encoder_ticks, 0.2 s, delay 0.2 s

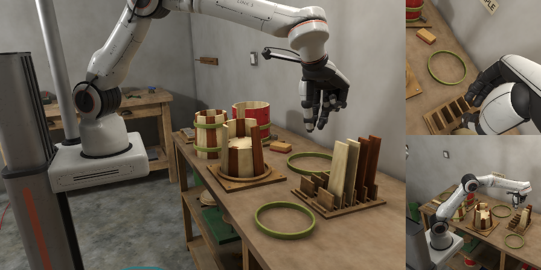R joints 37 35 77 -122 -72 116, 657 -292 244, -4 0 -100, 86 52 -3, 22, tips 21 45 176, 33 88 178, 9 88 178, -14 57 94, -30 56 84. Torso joints 585. Base. Camera 126 -1004 494, 25 92 -30, 96 -29 -8
2469,2444,2920,660,1230,3364,22,21,45,176,33,88,178,9,88,178,-14,57,94,-30,56,84,585,0,0,2048

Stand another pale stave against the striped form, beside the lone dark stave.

2479,2449,2932,562,1464,3527,22,21,45,177,33,88,178,9,88,178,-14,57,93,-30,55,84,585,0,0,2048
